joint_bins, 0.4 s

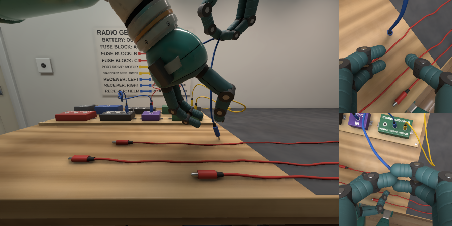R joints 146 74 -88 122 103 -76 154, 466 -106 226, 40 14 -91, 27 -96 -3, 0, tips 0 -7 129, 12 3 130, -12 3 131. L joints 109 51 -74 133 -118 60 -12, 399 -70 72, 30 -56 -77, -65 -71 27, 26, tips 0 22 145, 12 -21 146, -12 -21 146. Torso joints 396. Base. Head 0 13. Camera 191 0 124, 98 0 -22, 0 -100 0

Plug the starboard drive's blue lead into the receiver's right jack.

128 128 128 128 128 128 128 0 128 128 128 128 128 128 128 128 128 119 121 123 109 123 111 109 53 128 128 128 128 128 128 128 128 128 128 128 128 128 128 128
